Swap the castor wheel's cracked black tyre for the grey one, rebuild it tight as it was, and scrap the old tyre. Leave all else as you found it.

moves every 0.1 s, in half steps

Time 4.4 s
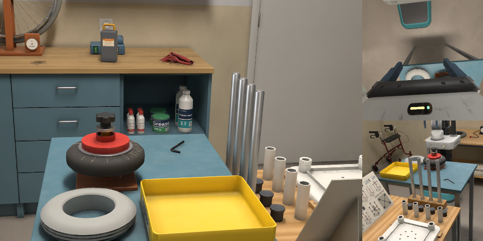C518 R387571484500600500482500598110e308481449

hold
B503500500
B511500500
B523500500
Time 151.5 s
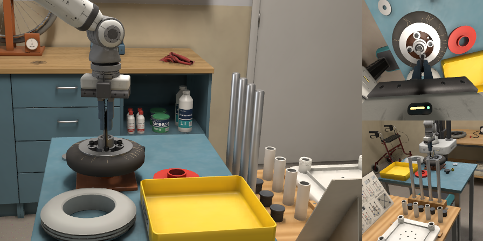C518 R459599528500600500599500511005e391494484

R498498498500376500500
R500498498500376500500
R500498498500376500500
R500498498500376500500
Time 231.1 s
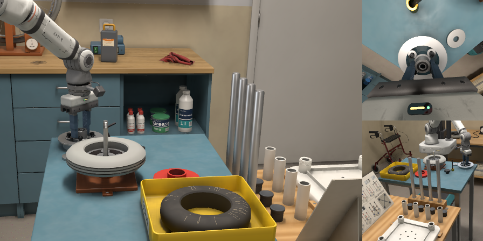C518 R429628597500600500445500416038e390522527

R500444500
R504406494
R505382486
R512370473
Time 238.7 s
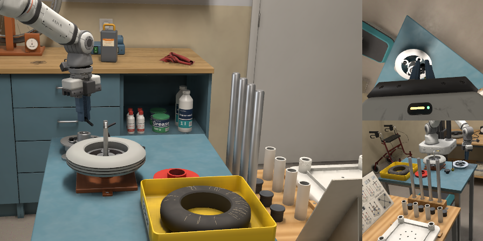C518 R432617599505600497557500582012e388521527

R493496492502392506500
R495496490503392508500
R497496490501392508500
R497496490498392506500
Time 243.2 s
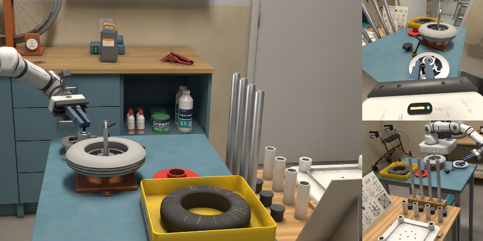C518 R434619595561535429427490432012e375565552

R500504500
R500508500
R500510498
R500510498
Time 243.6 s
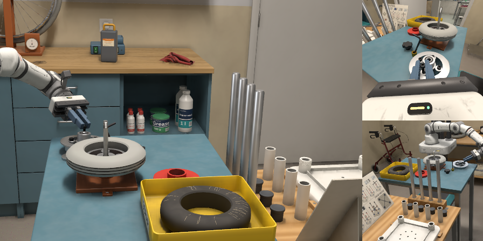C518 R434620595561536429427490432012e375566553

R498512498
R500512500
R500512498
R500512498
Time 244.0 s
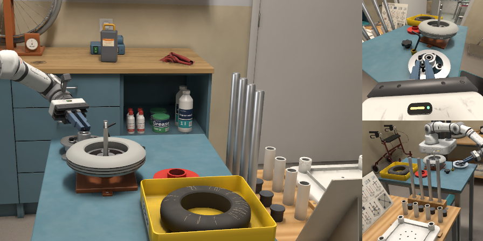C518 R434623594561536429427490432012e375567553

R500512498
R500510500
hold
hold
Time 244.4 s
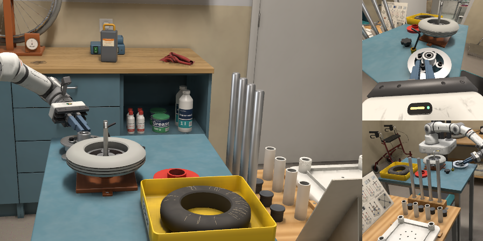C518 R434625594561536429427490432012e375568553

hold
R498498500500500500510
R498500500500500500507
hold
R500500500
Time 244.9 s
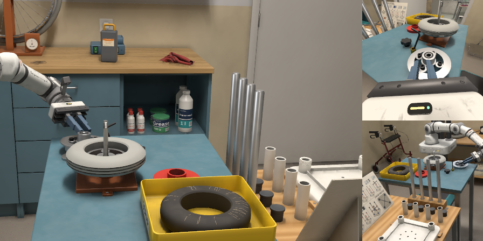C518 R434625594561536429427490432019e375568553

R500492502502500502500
R496478504504498504500
R492468505513494515537
R490466503524490528500
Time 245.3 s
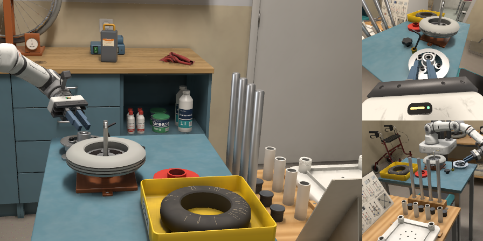C518 R433620595560544433430489430024e375562552

R494470496535490540500
R497478490539490545500
R501486488542492547500
R505494486542492547500
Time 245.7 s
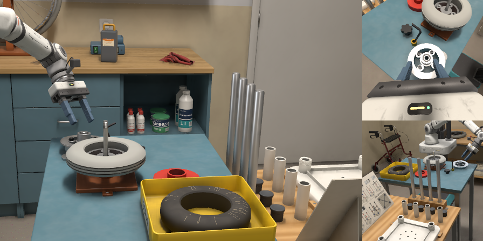C518 R432617593544577454438489422056e377536542

R507500483540494547500
R509502481538498547500
R507502483538500549500
R509502483538500549500
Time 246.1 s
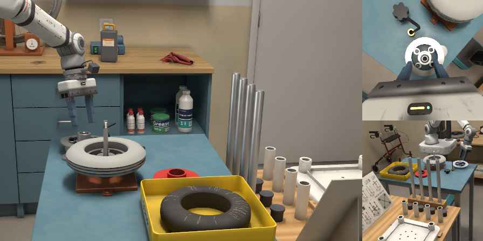C518 R434617589515597479443491418056e385521529

R507506485531500542500
R503514490520500529500
R500516496511500515500
R500510498
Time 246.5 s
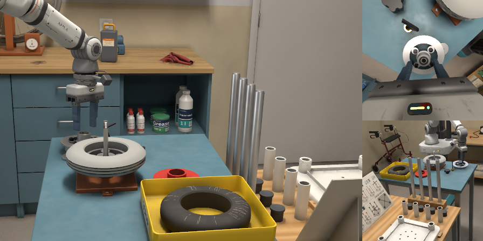C518 R434620588497600492445492417056e391518523

R500502498
hold
hold
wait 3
R500502500
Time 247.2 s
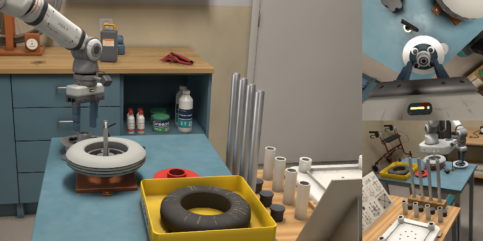C518 R434620587497600492445492417056e391518523

hold
hold
hold
R498506498
R496514496
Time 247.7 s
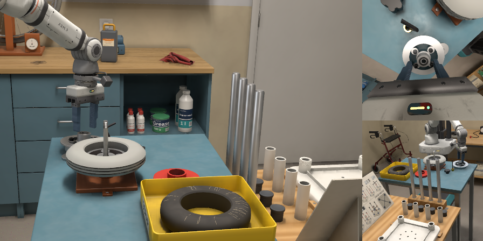C518 R434620587497600492445492417056e391519523

R496522494
R498526494
R500528496
R500524498
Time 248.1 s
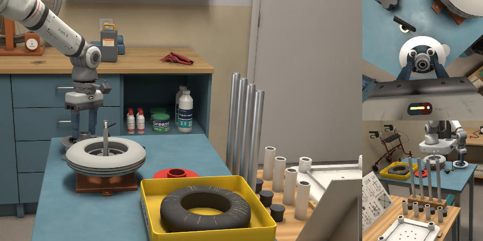C518 R434626586497600492445492417056e392520524

R498514500
R498504500500500500470
R500500500
hold
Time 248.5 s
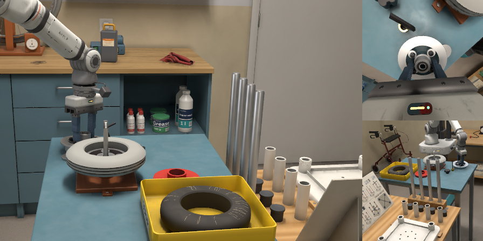C518 R434627586497600492445491417044e392521524

hold
hold
hold
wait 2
R490476499508500497500
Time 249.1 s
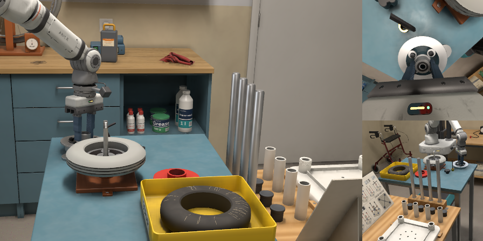C518 R434627586497600492445491417038e392521524

R482446499516500495500
R474406500514500495500
R474382502
R486376499
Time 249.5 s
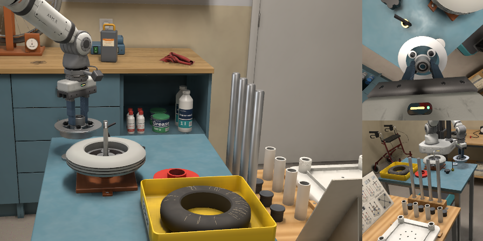C518 R429612587500600499445499417038e386510517

R501378488
R521394460
R539414433
R553438406
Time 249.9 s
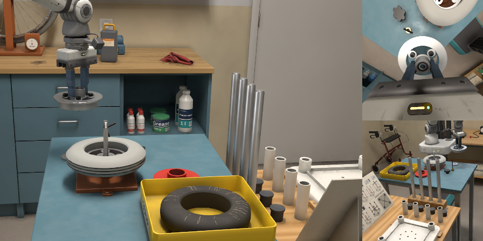C518 R433591579500600499445499417038e383501507

R560454393
R564472387
R564482387500500498500
R564490387
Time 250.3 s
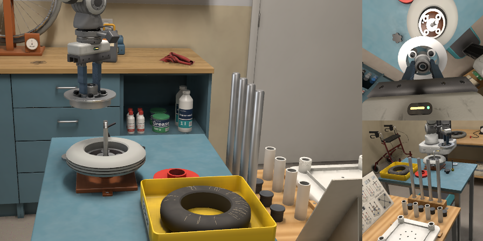C518 R446584557500600500445500417038e385495494

R560494391
R549500410
R537504435
R521510464
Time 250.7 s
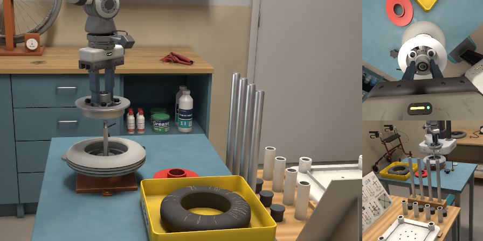C518 R455584539500600500444500417038e387493486

R509514485
R502512498
hold
hold
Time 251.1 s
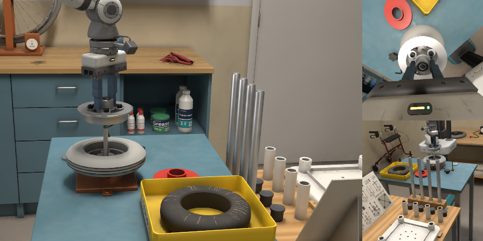C518 R457587536500600500445500417038e388493485

hold
hold
R498510500
R498524500
R500542500
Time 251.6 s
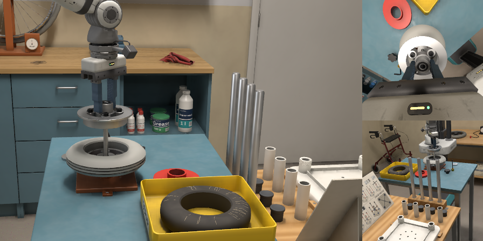C518 R457590537500600500444500417038e388493486

R500554500
R500564498
R500566500
R500562500
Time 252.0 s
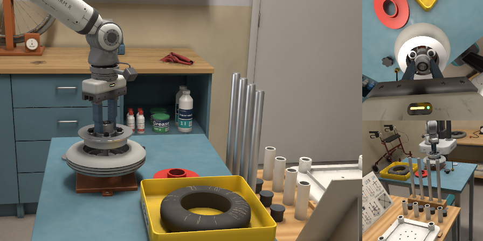C518 R457604536500600500445500417038e392496489

R500554500
R498538498
R498524498
R500510500
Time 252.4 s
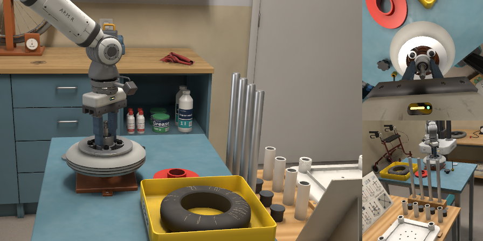C518 R457610536500600500444500417038e395499491

hold
hold
R498502500
R498496500
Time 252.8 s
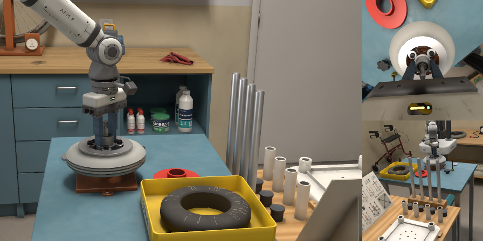C518 R457611536500600499444500417038e396499491

R498492500
R498488500
hold
hold
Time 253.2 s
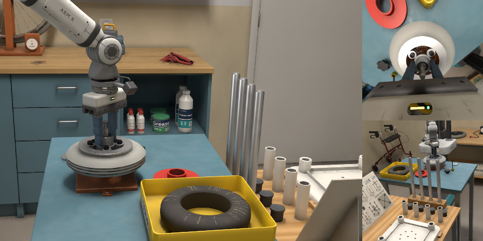C518 R457610536500600499444499417038e395499491

hold
hold
hold
R498494498
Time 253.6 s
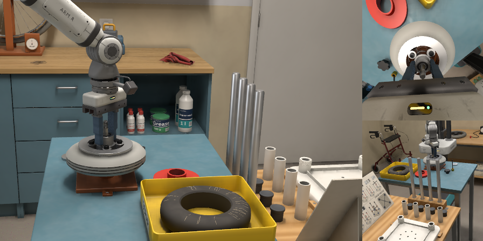C518 R457610536500600500445500417038e395499491

R498498498500502500500
R498506498
R498508498
R498506498
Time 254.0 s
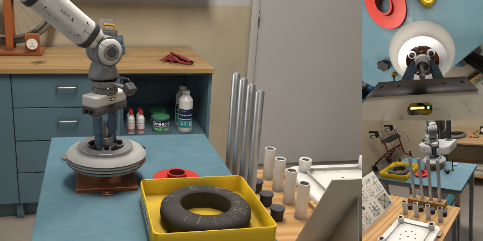C518 R457611536500600500444500417038e395499491

R500506498
hold
hold
hold
R498502498500500500518
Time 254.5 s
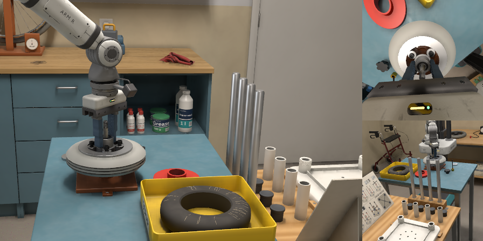C518 R457612536500600499444500417038e396499491

hold
hold
R500500500
hold
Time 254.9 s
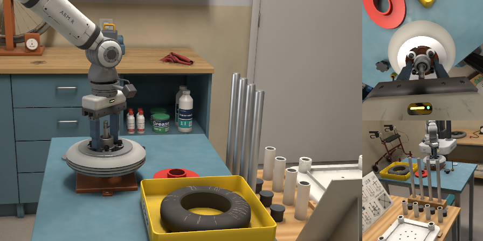C518 R457612536500600499444500417056e396499491

hold
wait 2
R500476500
R500450500
R500424500
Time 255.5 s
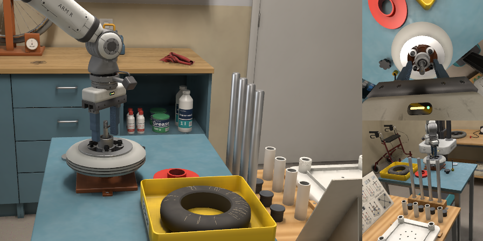C518 R457605536500600500444500417056e394498490

R498418500
R498432500500502500500
R498456504500506502474
R497478514502522504500
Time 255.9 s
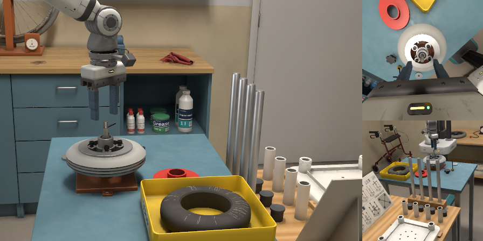C518 R457593537500600500441500419056e390494487

R496490530504542506500
R492496549509566507500
R491498565513586509500
R487502573517598507500
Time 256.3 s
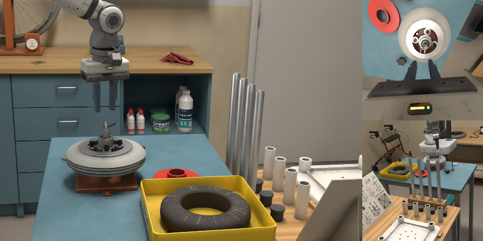C518 R455592548496600508409500458030e391496490

R487502573516604505500
R487506573518606503500
R490512575518606499500
R487520573518602497500
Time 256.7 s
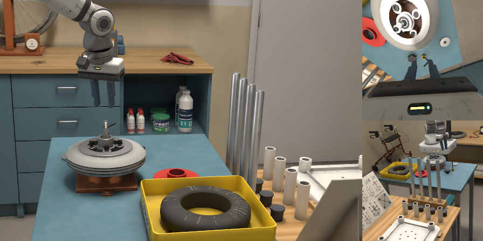C518 R453594563507598519405501531030e389496493

R487526569516598493500
R489540563513588491500
R492556557511578491500
R495560536508554495500
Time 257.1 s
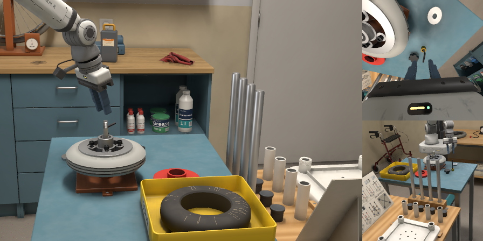C518 R451604575524595518439501579030e386499502

R497552516504526498500
R498530502502508500500
R498512500
hold
hold
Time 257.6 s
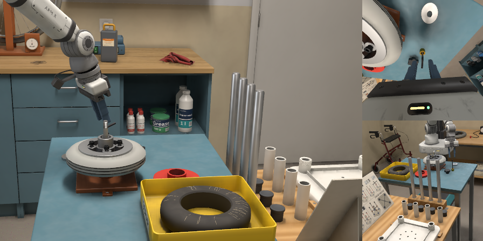C518 R451609576526595518444500583030e387502505

hold
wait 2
R498508502502514496500
R496518502505528492500
R498528504503526492500
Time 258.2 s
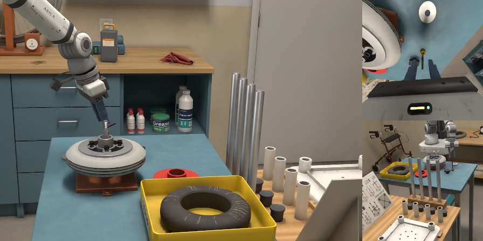C518 R450611577530594516452500588030e387502506

R506532504502516494500
R515542507
R517548509
R517546507
